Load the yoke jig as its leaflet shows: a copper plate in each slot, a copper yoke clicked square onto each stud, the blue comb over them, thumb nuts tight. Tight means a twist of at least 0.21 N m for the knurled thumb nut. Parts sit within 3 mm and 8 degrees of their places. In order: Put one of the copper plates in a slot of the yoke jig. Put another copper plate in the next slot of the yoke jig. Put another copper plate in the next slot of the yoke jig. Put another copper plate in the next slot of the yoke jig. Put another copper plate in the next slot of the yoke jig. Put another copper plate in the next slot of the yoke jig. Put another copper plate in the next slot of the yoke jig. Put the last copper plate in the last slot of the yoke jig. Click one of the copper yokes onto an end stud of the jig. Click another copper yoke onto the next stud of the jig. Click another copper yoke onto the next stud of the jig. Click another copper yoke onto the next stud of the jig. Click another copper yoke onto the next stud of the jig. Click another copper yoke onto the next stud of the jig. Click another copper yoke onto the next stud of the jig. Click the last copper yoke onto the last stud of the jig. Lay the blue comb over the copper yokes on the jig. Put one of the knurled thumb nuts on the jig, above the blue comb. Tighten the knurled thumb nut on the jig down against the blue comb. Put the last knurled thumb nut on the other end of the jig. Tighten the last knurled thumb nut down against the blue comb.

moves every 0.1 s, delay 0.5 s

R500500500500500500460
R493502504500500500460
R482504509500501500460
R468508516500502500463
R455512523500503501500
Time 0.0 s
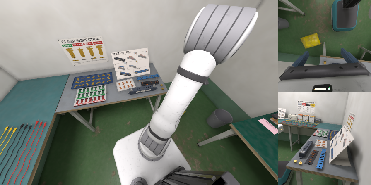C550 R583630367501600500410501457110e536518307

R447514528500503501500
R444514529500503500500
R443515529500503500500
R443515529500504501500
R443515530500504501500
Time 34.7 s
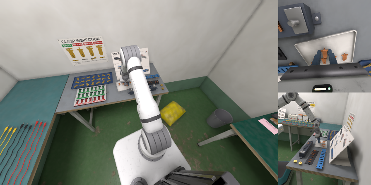C550 R462681433497598521402500482024e486556358

R528498488477530504500
R528498488478531507500
R529498488479531510500
R528497488480531512500
R528497488482530514500
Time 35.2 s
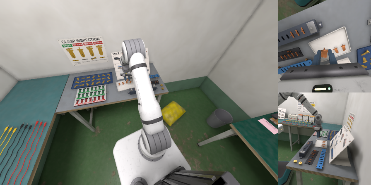C550 R469663429499600499401499512024e493552358

R528497487484530516500
R528498487486531518500
R527499488488530519500
R526503489490528519500
R523509491493525517500
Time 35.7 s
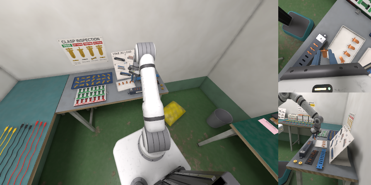C550 R484662423472591468424500565024e509558364

R514518494496515510500
R505523497
R499517499500501500500
hold
hold
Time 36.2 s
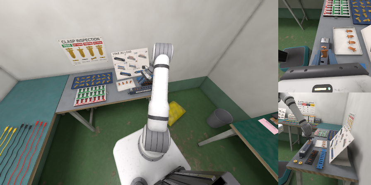C550 R499662416429567477469500595024e531559364

R500500500
hold
hold
R500505500
R501510500
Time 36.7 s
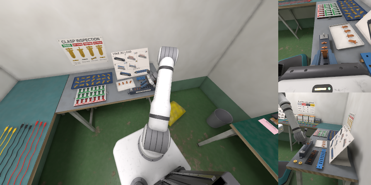C550 R501669415423562483478500598024e533563366

R503510501500500497500
R506507502501500494500
R507505502502500492500
R509505502503500489500
R507503501504500486500
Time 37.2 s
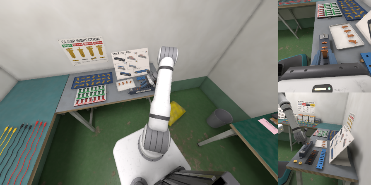C550 R501671415423562483478500597024e533565367

R504502500504499484496
R502502500503500483508
R502503500503500482500
R502503500504500482500
R502502500505500482500
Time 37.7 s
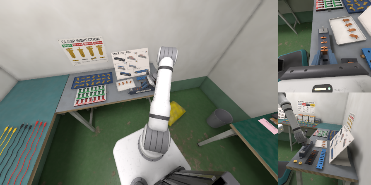C550 R504675416433573485478500597025e531561365

R502503500504500482500
R502503499503500482500
R502503499504499482500
R501502499504499483500
R501503499503500484500
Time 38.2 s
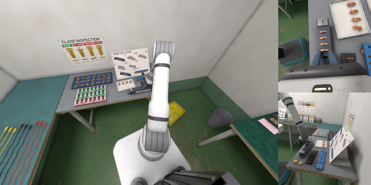C550 R505676417459591491478500597025e522552361

R501503499503500486500
R501502499502500491500
hold
hold
hold
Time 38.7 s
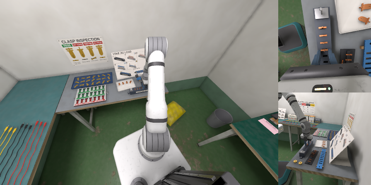C550 R506678417490599498477500597025e512548358

R500501499499500501510
hold
hold
hold
hold
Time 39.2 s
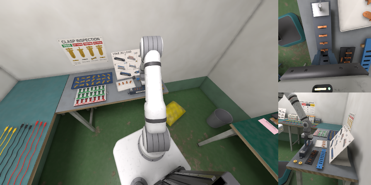C550 R506678417501600501478499597025e509548357

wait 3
R500489501500499500500
R497477502500497499500
R488472507500488498500
R478477514501479498500
R471488520501472497500
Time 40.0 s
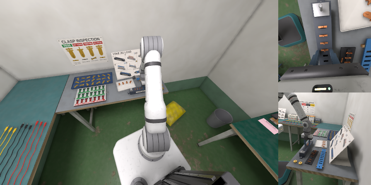C550 R506678417500600500478500597034e510548357

R468496523502468496500
R466500523503466497500
R466500522503466497500
R467500522504466498500
R466500523504466498500
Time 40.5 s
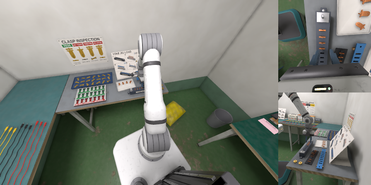C550 R499667421503600502457500590035e505545354

R466500523505466499500
R466500523505466499500
R467501522505467500500
R468504521505468500500
R476518516504475500500
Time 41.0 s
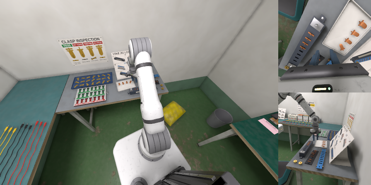C550 R481667433505599510412500547035e495551358

R485532511502484501500
R493536506501492501500
R498530502
R499516499
R500505499
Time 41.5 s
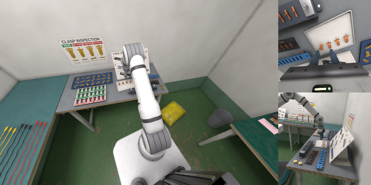C550 R464669445498598520401501488035e488560362

hold
hold
R500506499500500500497
R500511499
R500513499500500500497
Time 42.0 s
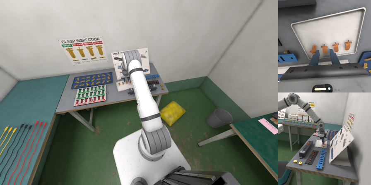C550 R461683447496598520403500477035e486568366

R500510500
R500506500
hold
hold
R500501499500500500497
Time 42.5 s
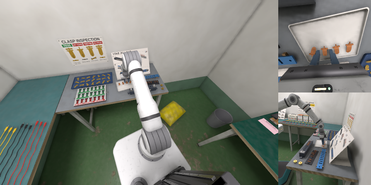C550 R461687447496598520403500478030e486570367

hold
R500501499500500500497
hold
R500501500499500500497
hold
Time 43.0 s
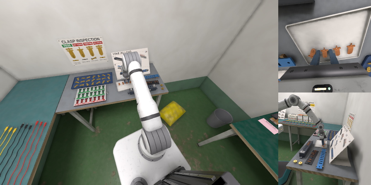C550 R461688447495598521403500478027e486571367

R500501500500500500500
hold
hold
R500490499
R500476499
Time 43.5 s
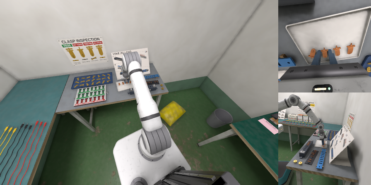C550 R461688447496598520403500478024e486571367

R501461500500501500500
R502455499499502500500
R508457495494508499500
R515464490489515499500
R522478486484521499500
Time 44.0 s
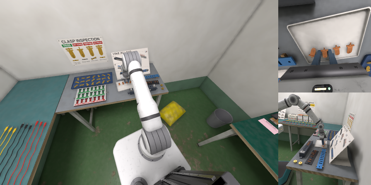C550 R461683447496598520403500478024e486568366

R527490483481525500500
R529497482480528502500
R529498482480529504500
R529499481480528506500
R529498481481528508500
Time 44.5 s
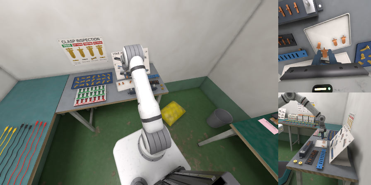C550 R467664443499600507400500498024e490559362

R529498482482528510500
R529498481483528512500
R529498481485528514500
R528497481486528515500
R529497481488527516500
